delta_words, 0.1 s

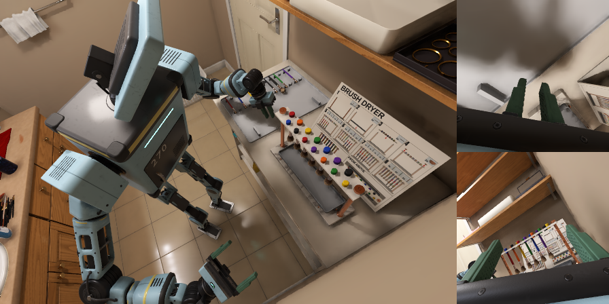R -104 684 74, 77 -45 45, 61 31 -73, 99. L 42 825 732, 30 93 -23, 85 -36 -37, 22. Base. Camera 906, -17 82 54, 98 20 0

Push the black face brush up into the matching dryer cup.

R right 0 L right 9 up 1 away 63 ccw 9 tipleft 7 B500500500
